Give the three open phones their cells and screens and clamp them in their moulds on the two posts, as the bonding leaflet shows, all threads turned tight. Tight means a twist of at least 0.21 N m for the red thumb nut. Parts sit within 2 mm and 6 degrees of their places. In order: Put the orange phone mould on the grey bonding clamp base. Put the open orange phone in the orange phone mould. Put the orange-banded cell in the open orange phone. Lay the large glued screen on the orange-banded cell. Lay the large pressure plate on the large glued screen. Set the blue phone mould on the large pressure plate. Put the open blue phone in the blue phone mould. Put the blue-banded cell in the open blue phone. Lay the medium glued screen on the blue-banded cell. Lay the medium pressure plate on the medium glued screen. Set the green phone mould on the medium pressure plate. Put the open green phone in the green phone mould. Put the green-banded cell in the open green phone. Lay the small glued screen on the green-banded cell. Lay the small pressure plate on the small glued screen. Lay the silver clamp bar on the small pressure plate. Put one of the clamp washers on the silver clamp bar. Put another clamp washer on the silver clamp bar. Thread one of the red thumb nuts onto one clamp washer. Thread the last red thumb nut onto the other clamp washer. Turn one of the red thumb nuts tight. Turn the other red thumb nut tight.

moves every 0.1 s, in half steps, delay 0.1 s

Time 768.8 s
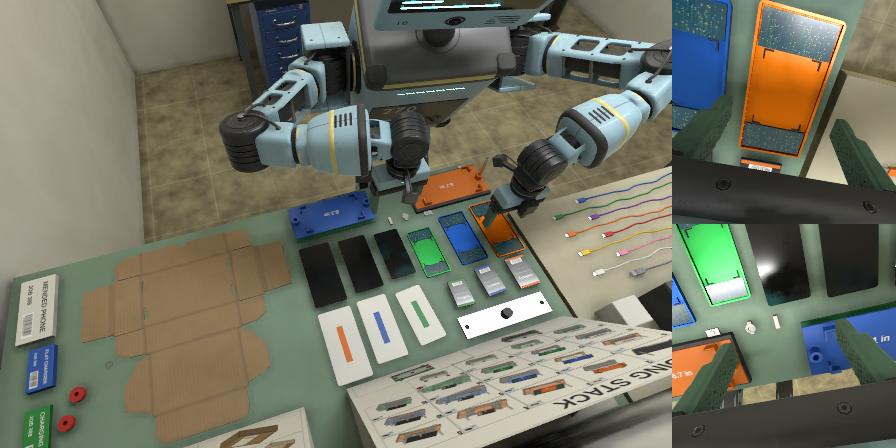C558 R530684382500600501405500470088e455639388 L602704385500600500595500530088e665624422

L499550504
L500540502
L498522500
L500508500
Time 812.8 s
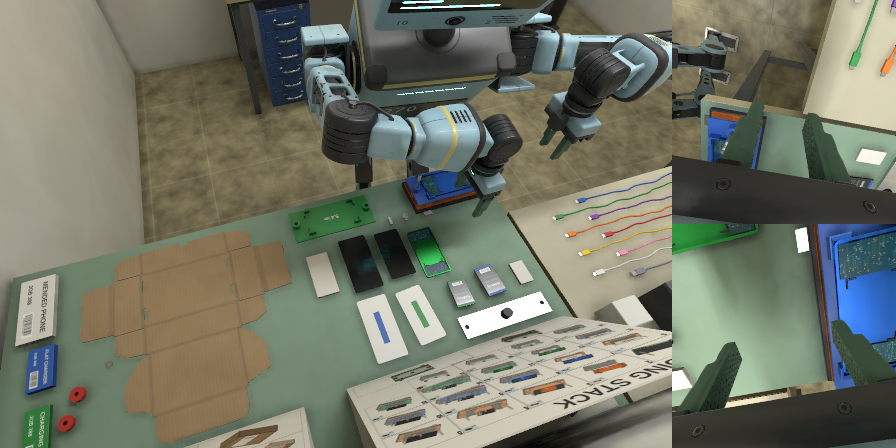C558 R579696390500600502468498595082e504628384 L626675417500600500528500404036e692637454

R529506378
R529506380498498499500
R527510389498496499500
R525514398
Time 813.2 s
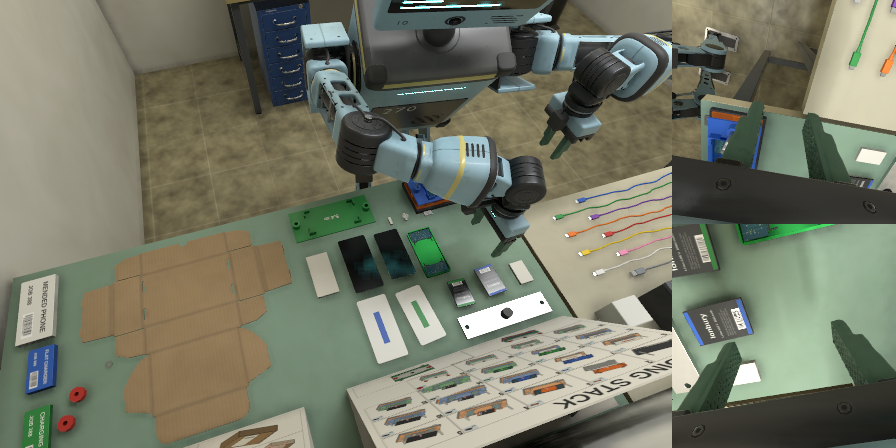C558 R585697364500600502467498594082e510635384 L626675417500600500528500404036e692637454

R520520419
R514528445
R507524470
R504512489
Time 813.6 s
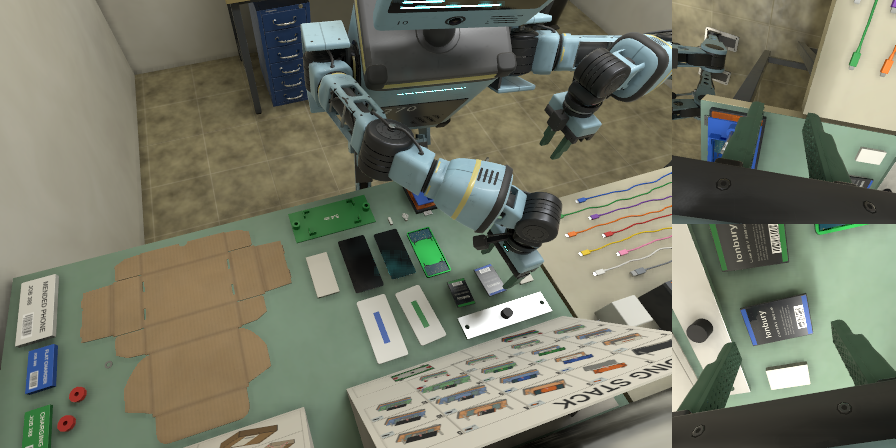C558 R589702348500600502466498594082e522643386 L626675417500600500528500404036e692637454

R501502498
hold
hold
R502516500
R502538500
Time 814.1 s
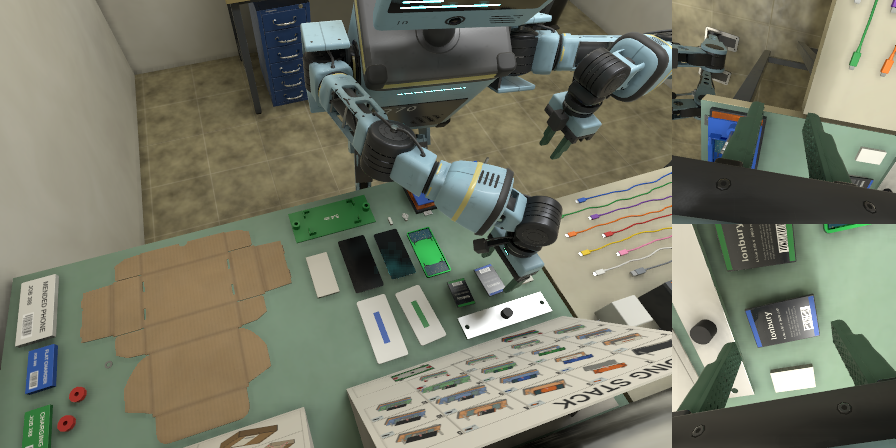C558 R589703348500600501466499594082e523644387 L626675417500600500528500404036e692637454

R502550500
R502546500
R500530500
R500512500
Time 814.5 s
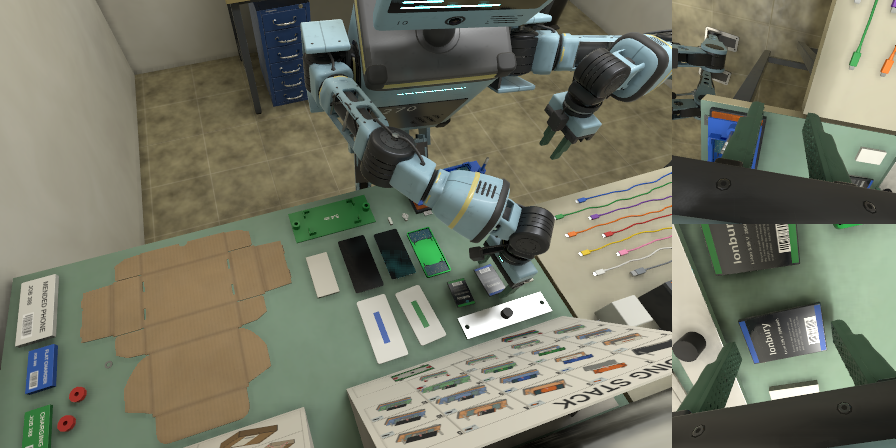C558 R589712348500600501466499594082e524649387 L626675417500600500528500404036e692637454

hold
hold
R500500502502500500487
hold
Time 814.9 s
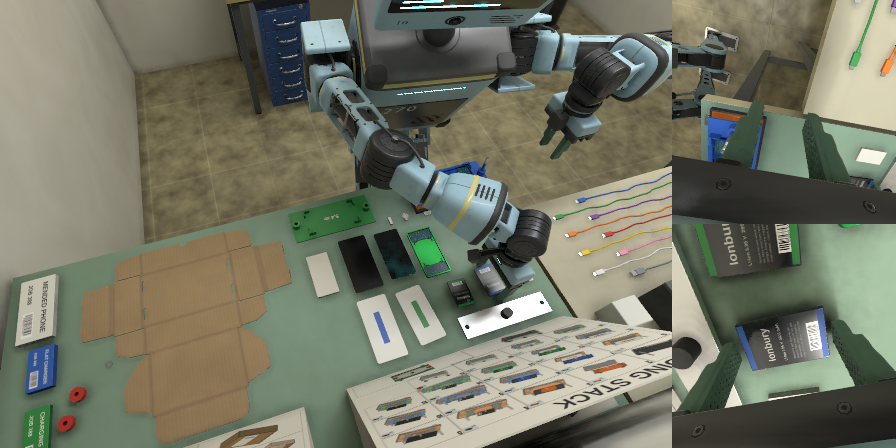C558 R589713348500600501466499594082e524650387 L626675417500600500528500404036e692637454

R500500500
hold
hold
R499484502500498500495
R497462507500494500500
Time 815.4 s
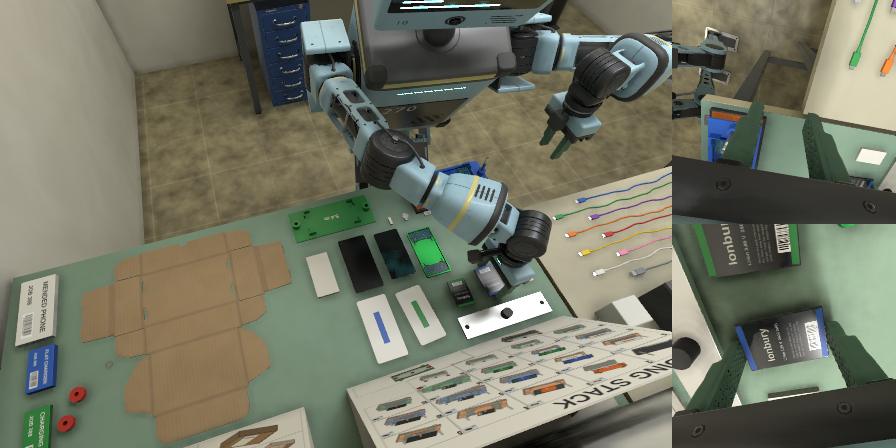C558 R589713348501600502466498594072e524650387 L626675417500600500528500404036e692637454

R493454530500484500500
R486460561500468500500e451456485
R480466583500454500500e443454487 Le499494502
R477472594500444502500
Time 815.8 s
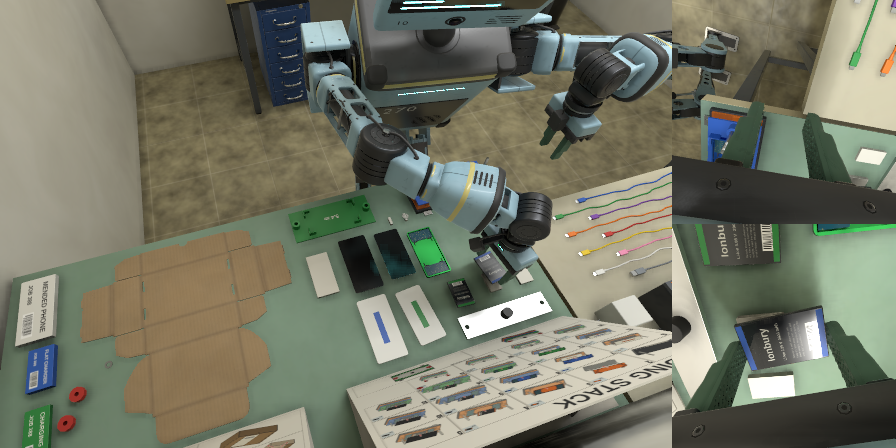C558 R588705355501600501453499589072e518643385 L626675417500600500528500404036e692637454

R476476598500436502500
R477484596502432501500
R479484593502430500500
R478484591502430500500
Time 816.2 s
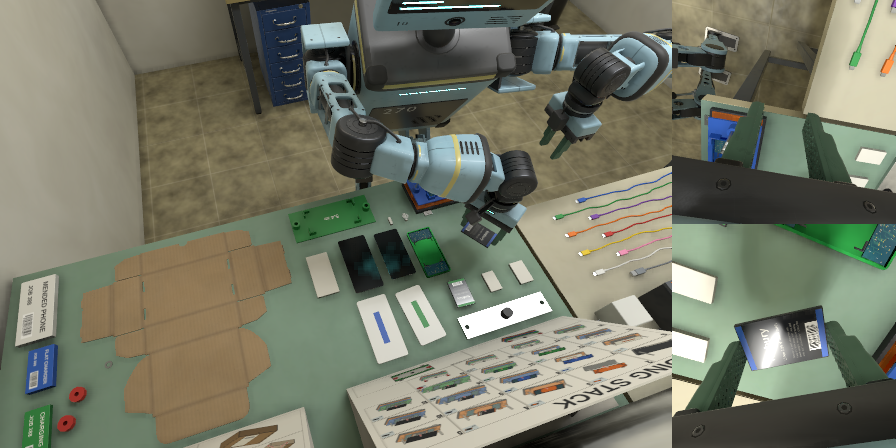C558 R583700375500600501419500558072e507636383 L626675417500600500528500404036e692636455

R479486593502430501500
R477486596502430501500e490484502
R477488602500432500500
R476496608500438500500
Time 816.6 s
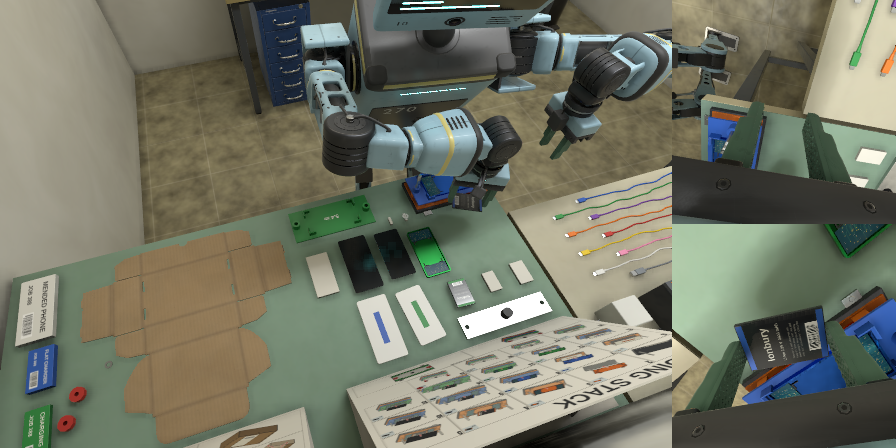C558 R578696396500600501400500509072e503633383 L626675417500600500528500404036e692636455

R477508602502446500500
R484528565502468501500
R494542526502488501500
R499530506
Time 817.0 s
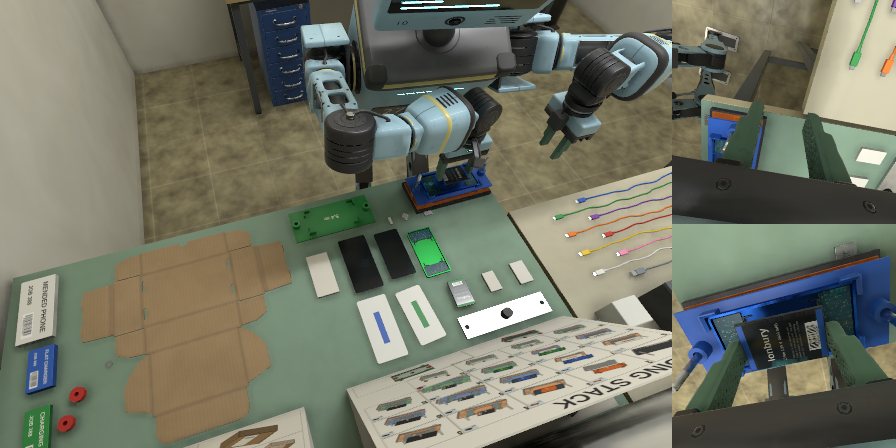C558 R573698416500600501404500471072e504634383 L626675417500600500528500404036e692636455

R500510500500500500500
hold
hold
R500504500
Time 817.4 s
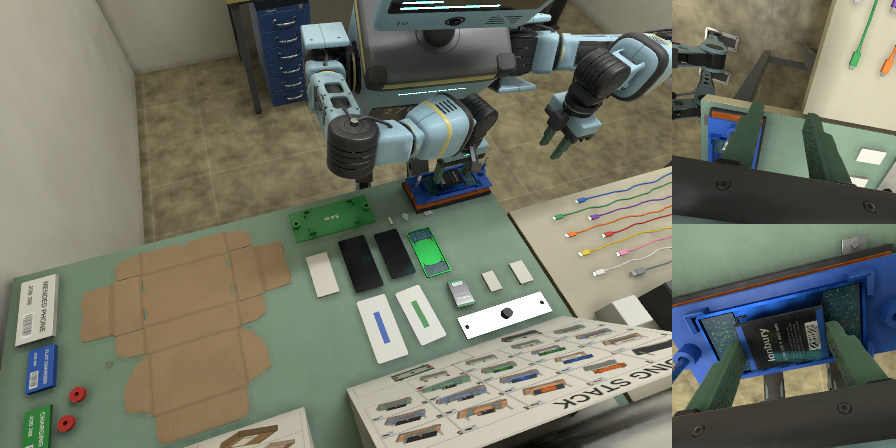C558 R573702416499600501405500470072e505636383 L626675417500600500528500404036e692636455

R500508500
R499512502
R499512502500498498500
R500508500
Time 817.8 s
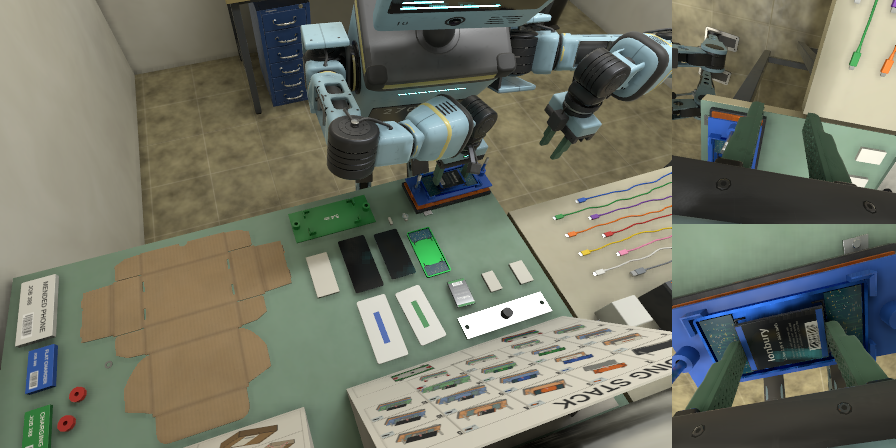C558 R573704417499600501405500470072e505637382 L626675417500600500528500404036e692636455

R500502498500500500500
hold
hold
R502500500500500500510
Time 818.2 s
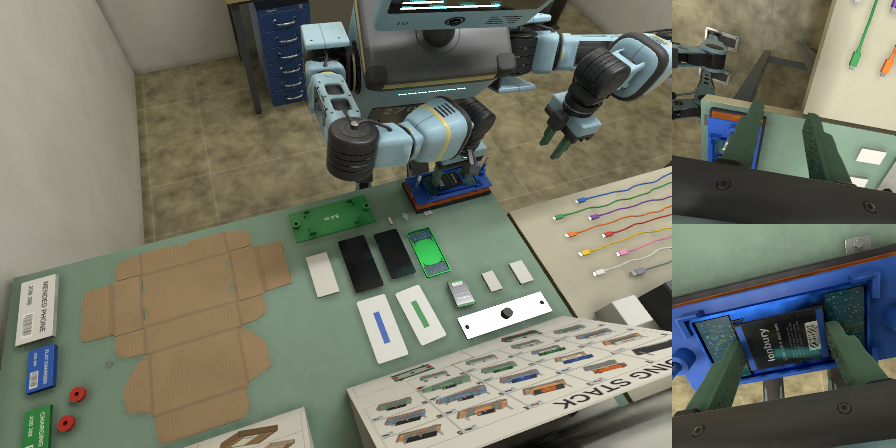C558 R573705417500600501405500469072e505637382 L626675417500600500528500404036e692636455

R500500500500500500509
hold
R500500500
hold
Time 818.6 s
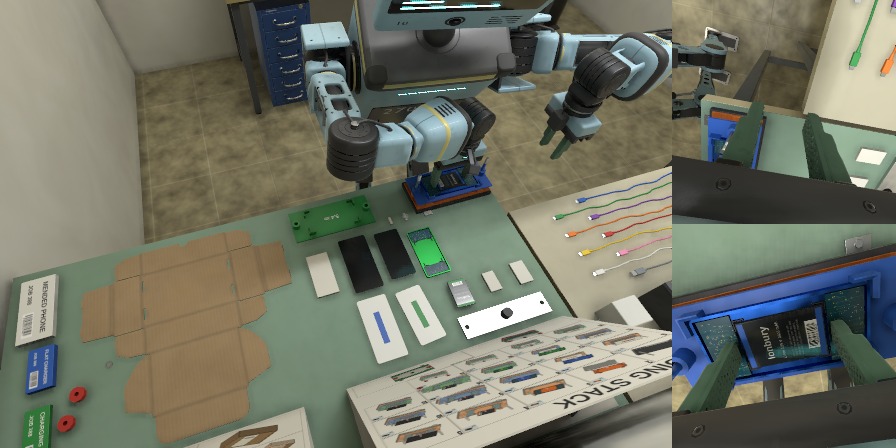C558 R573704417500600501405500470081e505637382 L626675417500600500528500404036e692636455

hold
R500474500e495478503
R500446500
R498426499
R489420490
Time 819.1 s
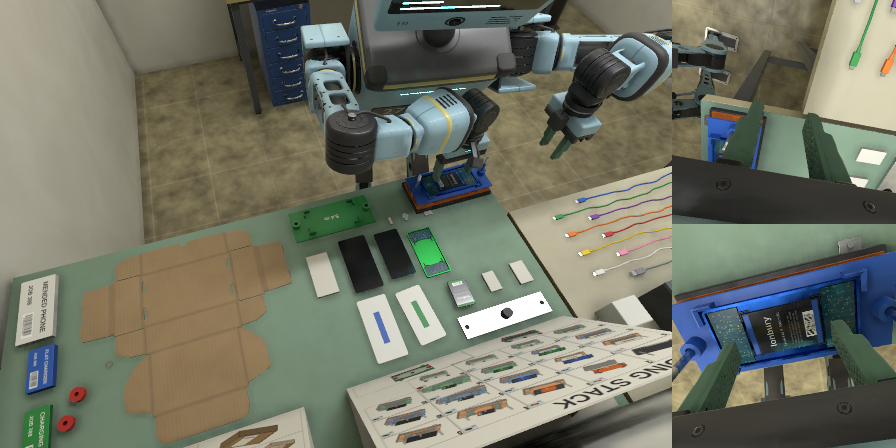C558 R573697416500600501405500469081e505633383 L626675417500600500528500404036e692636455

R460436462
R431458434
R413486420e392506496
R409508417e389518501
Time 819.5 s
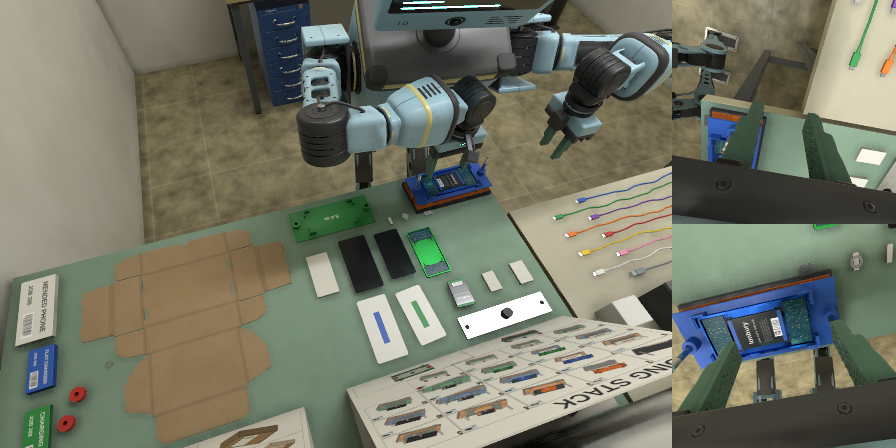C558 R562685406500600501405501469081e492629383 L626675417500600500528500404036e692636455

R411520416e393526507
R412524416
R410524414
R411526416
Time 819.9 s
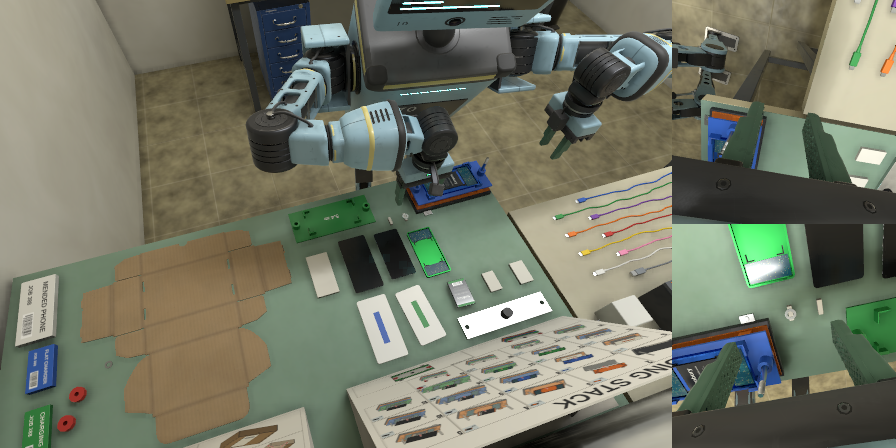C558 R542689388501600501405501469081e468634385 L626675417500600500528500404036e692636455

R412526416
R412528416e433520528
R413532418
R421534424
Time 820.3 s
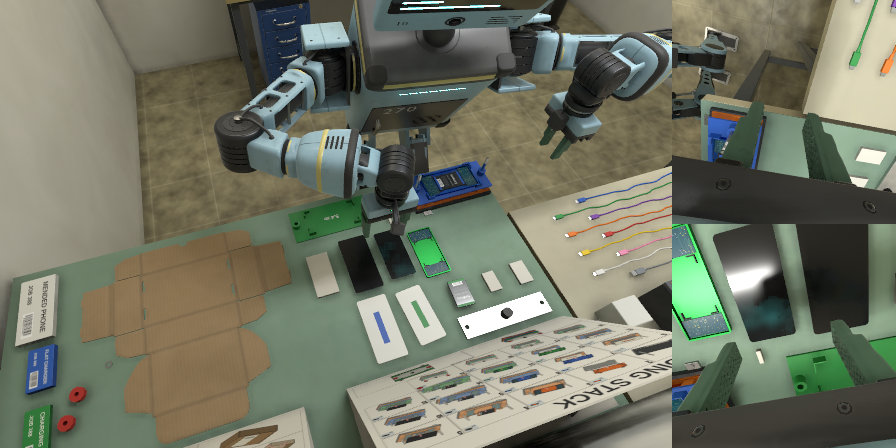C558 R523695370501600501405501469081e451641390 L626675417500600500528500404036e692636455

R442538446
R468534468
R487520487
R497506497
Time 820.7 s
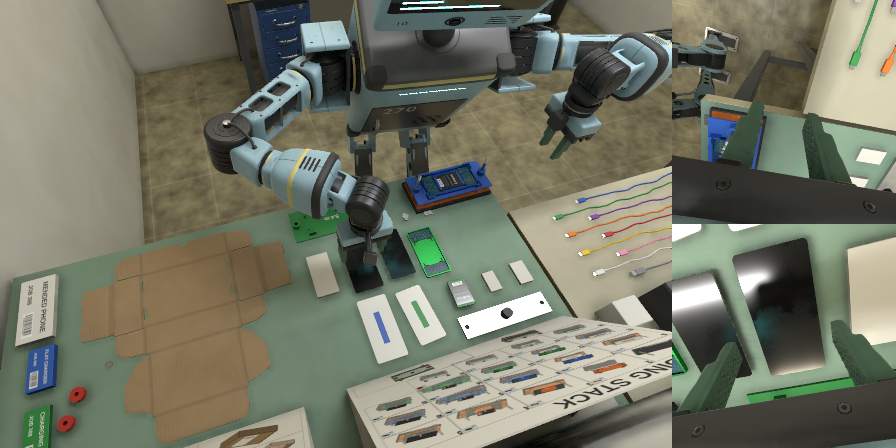C558 R512703359501600501405501469081e444646394 L626675417500600500528500404036e692636455

hold
hold
R500524500
R500548500
R500552500
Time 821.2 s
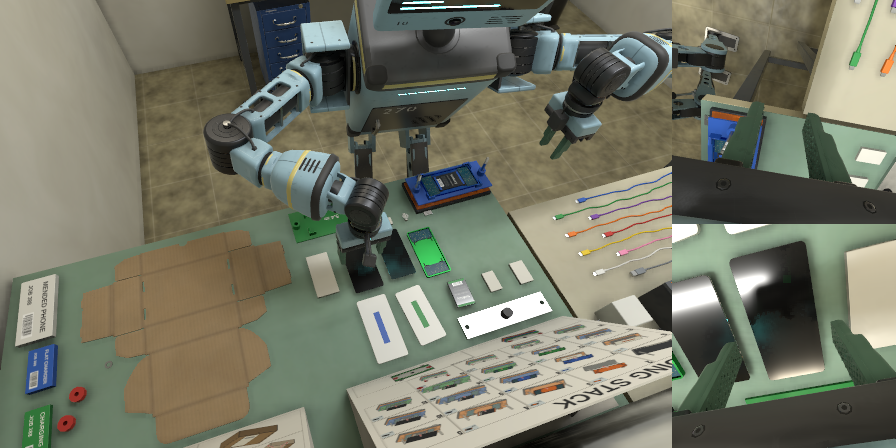C558 R512705359501600501405501469081e444647394 L626675417500600500528500404036e692636455

R502540500
R500522500
hold
R500500500
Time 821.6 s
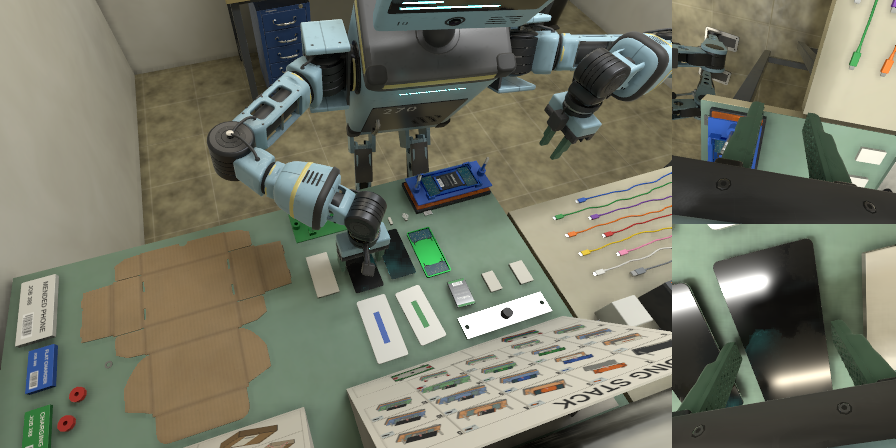C558 R512714359500600501405501470081e444651393 L626675417500600500528500404036e692636455

hold
R500500500500500500486
hold
hold
hold
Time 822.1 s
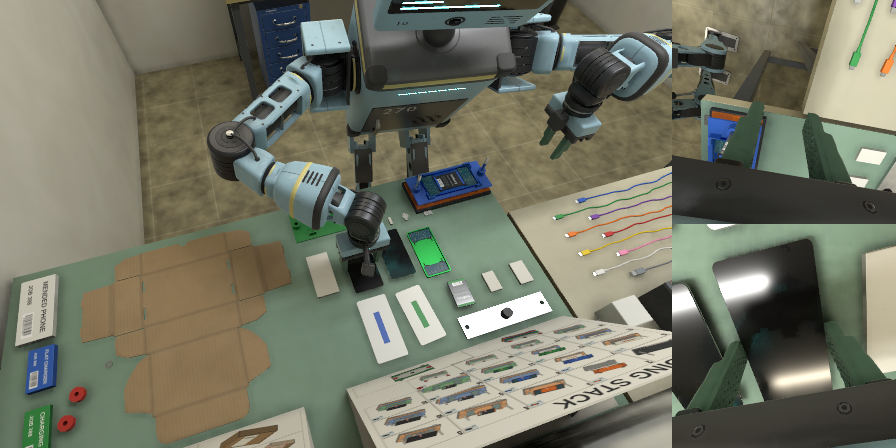C558 R512714359500600501405501470070e444651393 L626675417500600500528500404036e692636455

R500496500
R500476500500500500495
R502452501500502500500
R513432511500510500500e508462498
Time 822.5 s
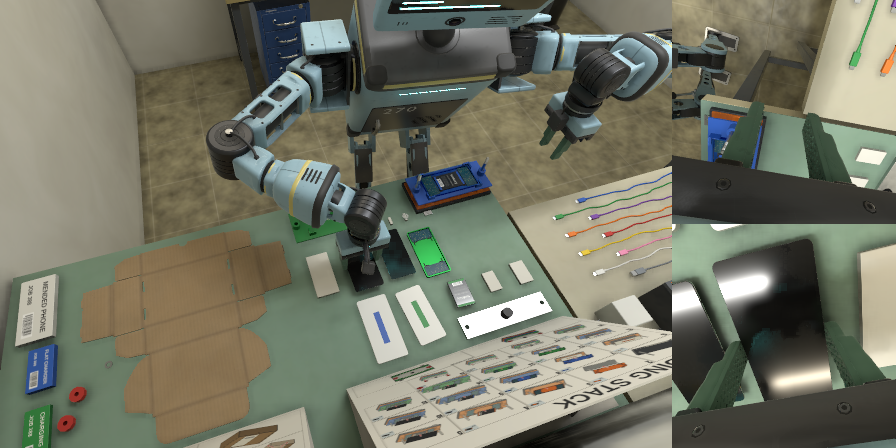C558 R512710359500600501405501470070e444650393 L626675417500600500528500404036e692636455

R527422527500522500500
R553426549500538500500
R576440570500552500500
R587456580500562500500e558460476
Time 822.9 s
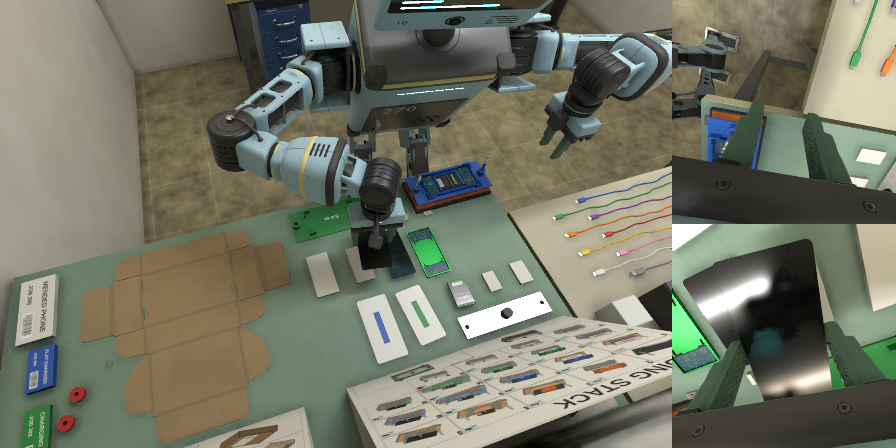C558 R520694367500600501400500491070e446642392 L626675417500600500528500404036e692636455

R589466584502568500500e568458476
R587472582502572500500e577458478
R587476580500572500500e580458481
R587478580500572498500e583458487
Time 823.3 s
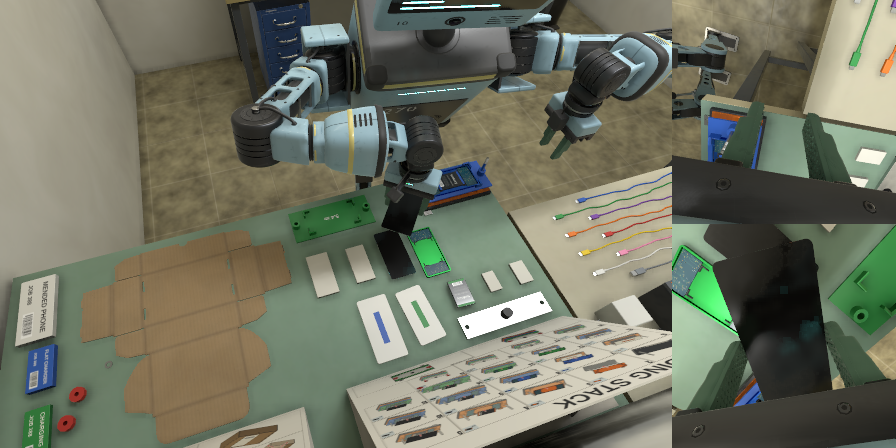C558 R539687385499600501409499541070e461633387 L626675417500600500528500404036e692636455

R587478582500572498500e593456493
R589478584502570500500e601450501
R592482585502566500500e607450510
R591502581500558498500e608462516
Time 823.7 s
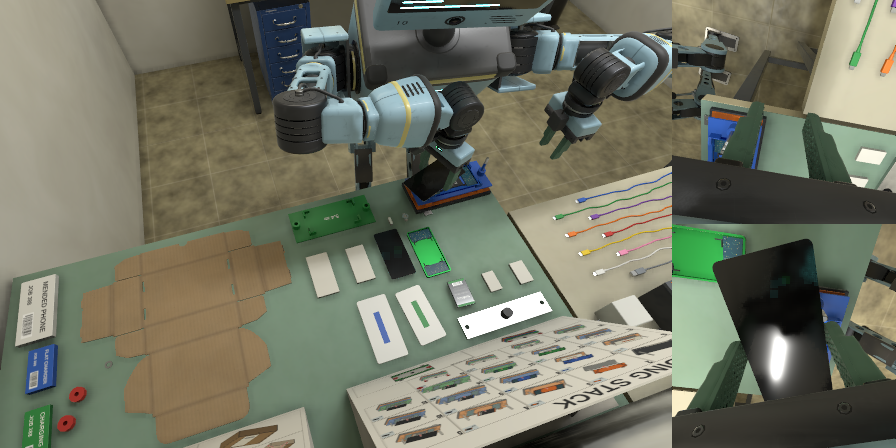C558 R559682403499600501442499582070e482623386 L626675417500600500528500404036e692636455

R581526573500548498500
R548554546501530498500
R518576516501512498500
R502578501
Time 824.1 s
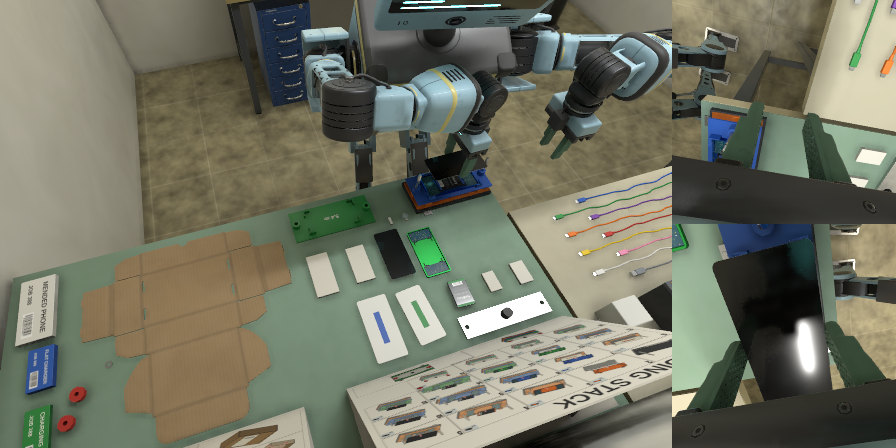C558 R573690417500600501469499595070e503619388 L626675417500600500528500404036e692636455

R500560498500502500500
R500532500
R500510500
hold
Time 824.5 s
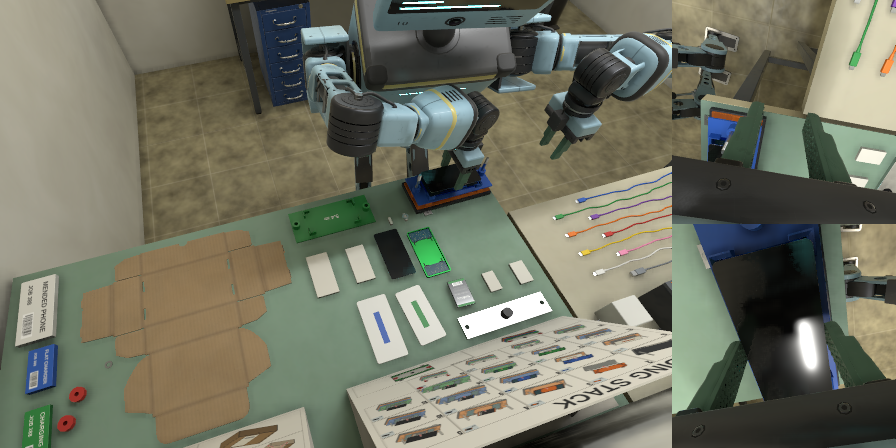C558 R573701417500600501470499595070e506625386 L626675417500600500528500404036e692636455

hold
R498506500
R498514500500498500500
R500518500e502500500
R500516500e506504501
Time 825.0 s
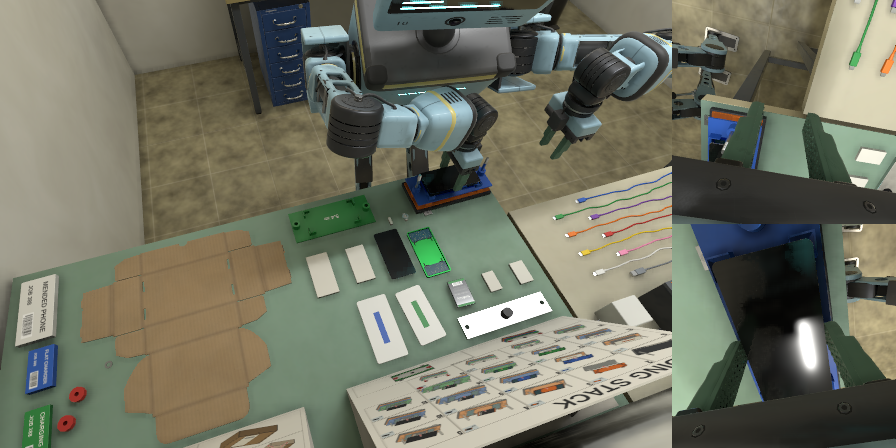C558 R573702416500600501470499595070e506626386 L626675417500600500528500404036e692636455

R500508500e502502500
hold
hold
R500502500500500500510
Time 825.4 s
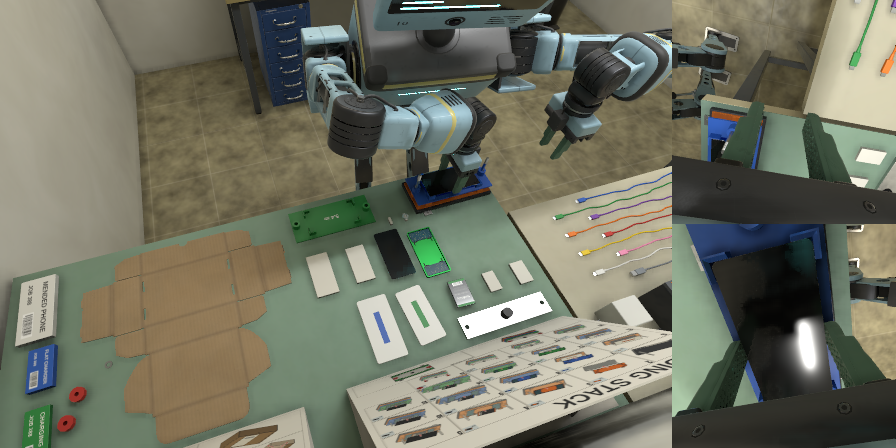C558 R573704416500600501469499595070e507626386 L626675417500600500528500404036e692636455

R500502500500500500509
hold
hold
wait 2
R500472498
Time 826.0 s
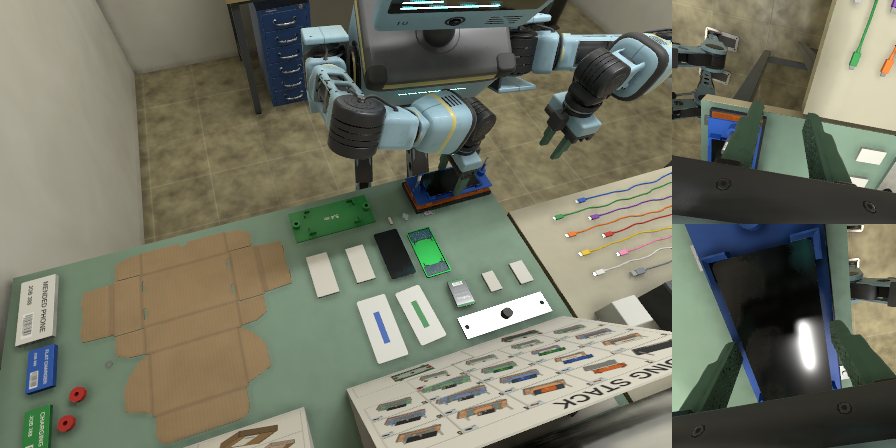C558 R573704416500600501469499595079e507626386 L626675417500600500528500404036e692636455

R496442493500494500500
R483424469500482500500
R467424440500472500500
R454450410500462500500
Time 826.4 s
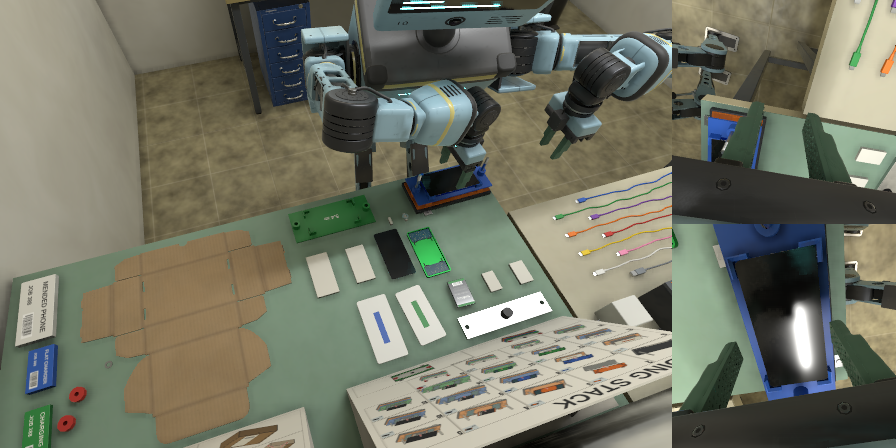C558 R571694414500600501463499593079e502622386 L626675417500600500528500404036e692636455

R446480392500456500500
R442500384500450500500e422532490
R441510387500446500500e431534494
R441512389498444500500e439536496
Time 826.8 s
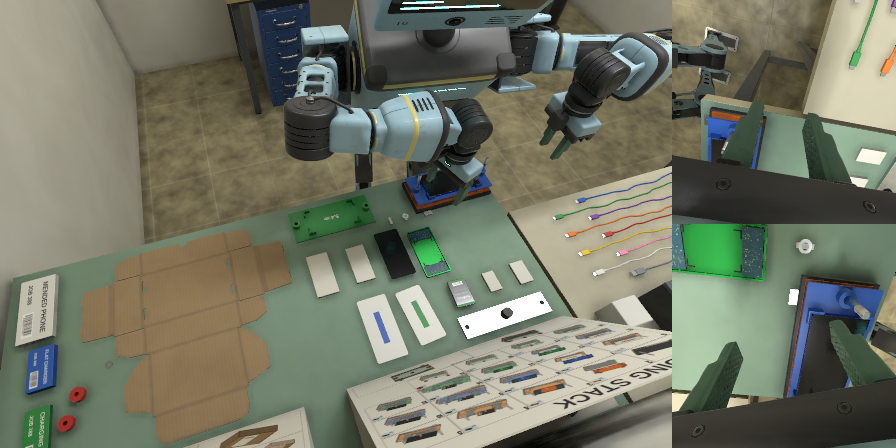C558 R560687391501600501435500576079e484626384 L626675417500600500528500404036e692636455

R441512387498440500500e452530499
R442510386499440502500
R442512384499440502500
R442510384500440500500
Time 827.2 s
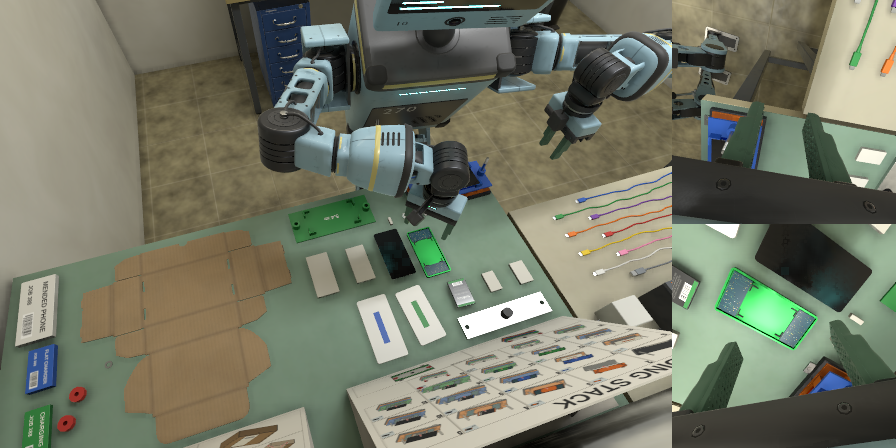C558 R547690367500600501409500542079e473633384 L626675417500600500528500404036e692636455

R441512387500442500500
R443512388498446500500
R444514386498450500500
R447526389498456500500
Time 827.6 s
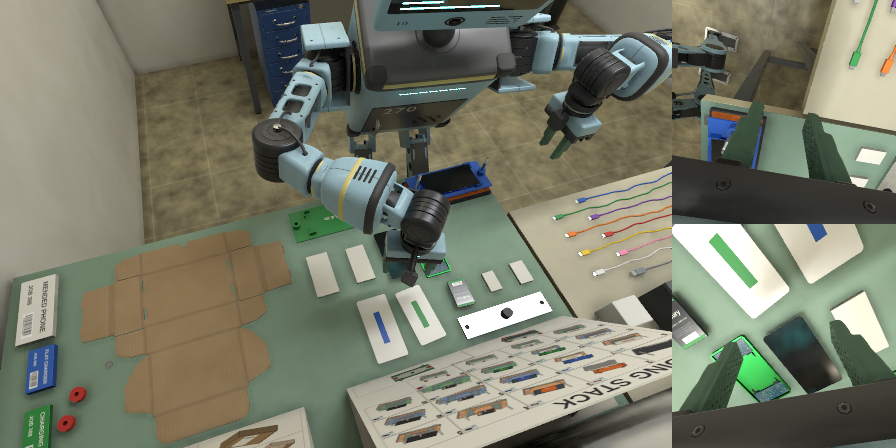C558 R534693342501600502400501500079e470640383 L626675417500600500528500404036e692636455

R452538398498462500500
R468546432498472500500
R485546464498482500500
R497528486
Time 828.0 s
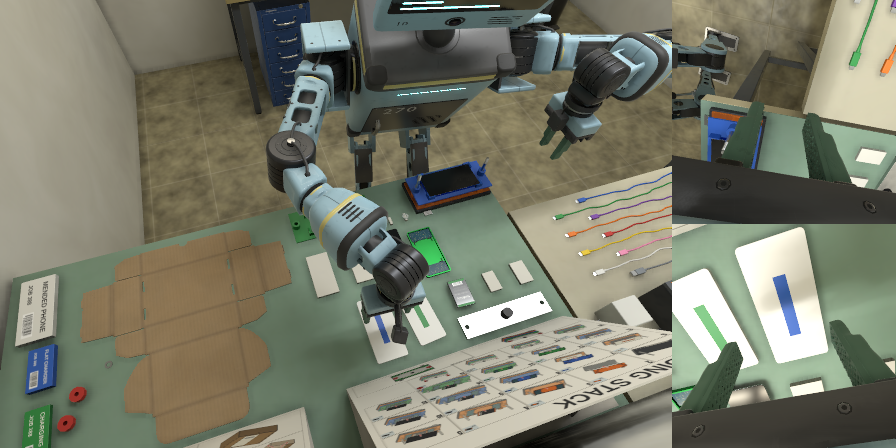C558 R523701321501600502404501473079e476646381 L626675417500600500528500404036e692636455

hold
hold
hold
hold
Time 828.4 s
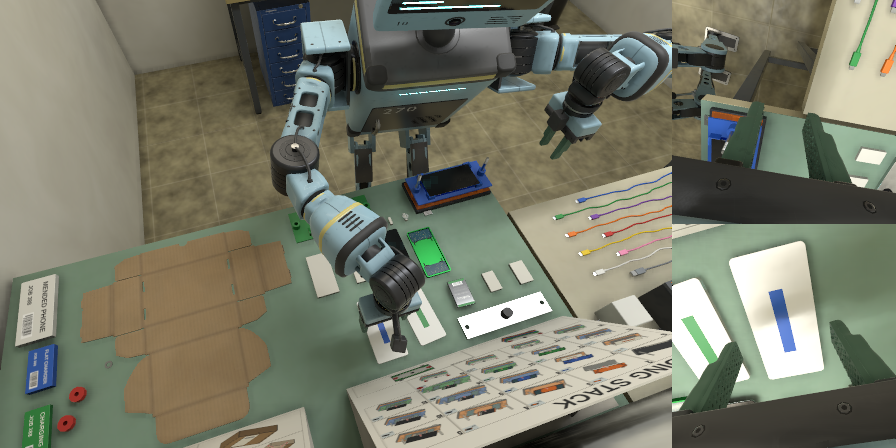C558 R523704319501600501405501469079e477648380 L626675417500600500528500404036e692636455

R502526500
R500550500
R500554502
R500540500
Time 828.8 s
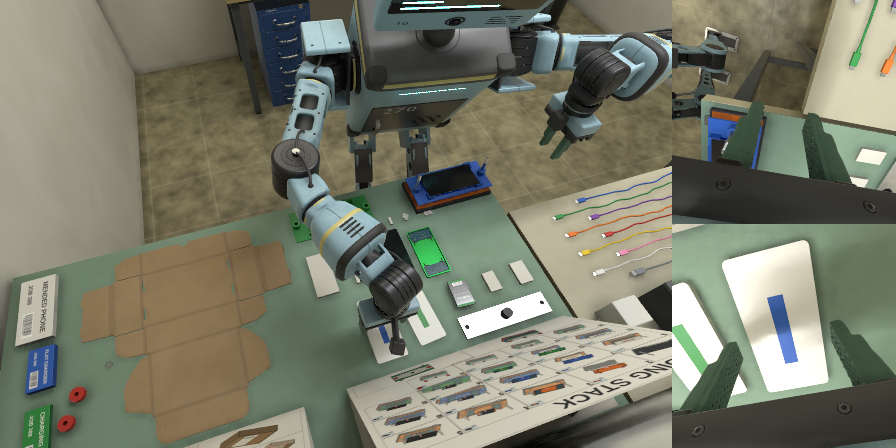C558 R523711319500600501405501470079e477651380 L626675417500600500528500404036e692636455

R500524500
hold
hold
R500500500500500500487
hold
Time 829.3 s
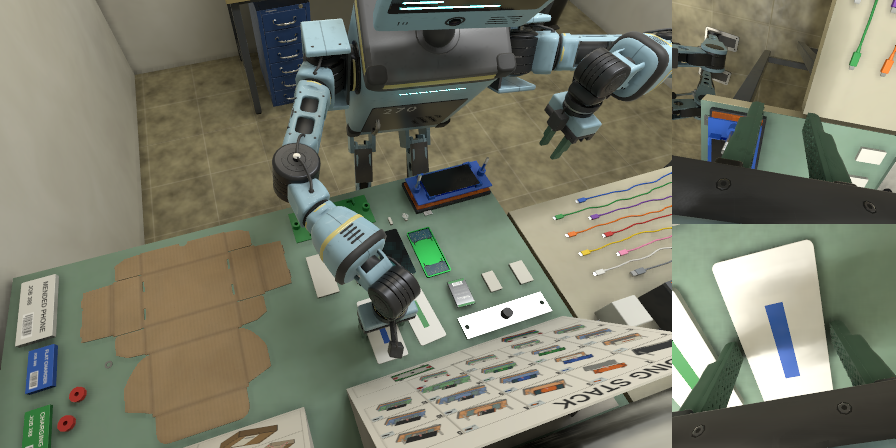C558 R523715319500600501405501470079e477654380 L626675417500600500528500404036e692636455

hold
hold
R500496502
R503476503500502500494e497480503
R507454513500506498500
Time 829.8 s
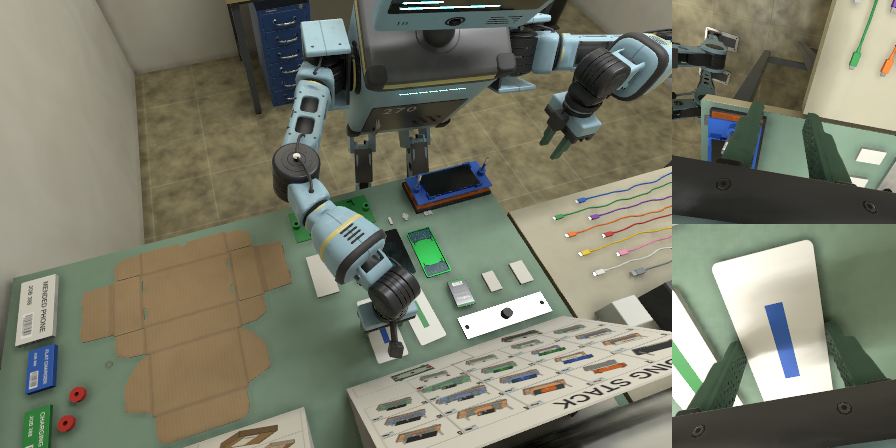C558 R523715320500600501405501470070e477653380 L626675417500600500528500404036e692636455

R523444546500516498500
R542448583500528500500
R553452603500540502500
R557460610502546500500
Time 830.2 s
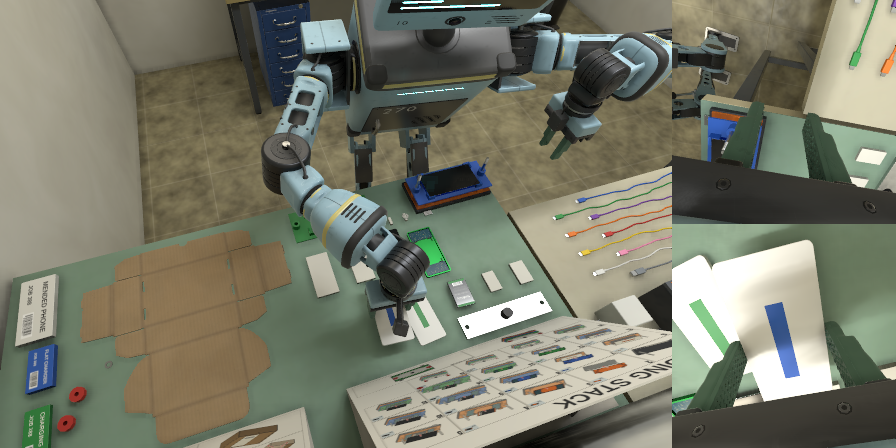C558 R528705329501600500402501481070e472646382 L626675417500600500528500404036e692636455

R557464612502552500500e491468506
R557468612502556500500e505466505
R557468612502560500500e511466504
R558468614502562500500e523464503
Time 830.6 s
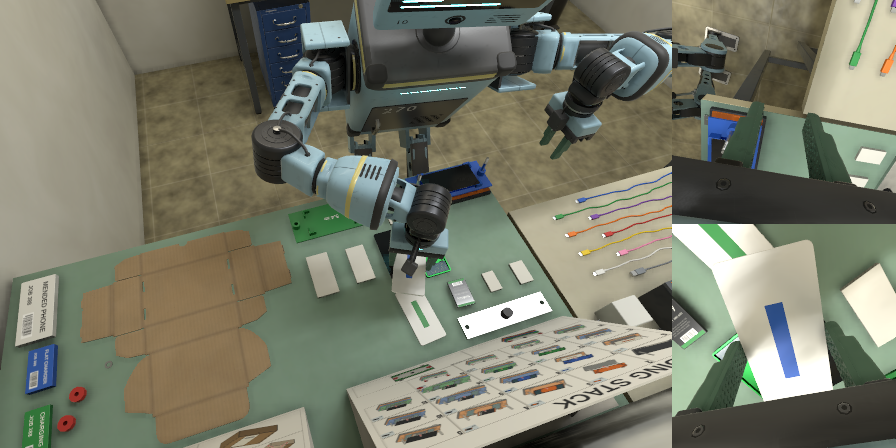C558 R540696353500600500402500520070e470639383 L626675417500600500528500404036e692636455

R559464613502562500500
R559468613502562500500
R561466611500560498500
R559468611500558500500
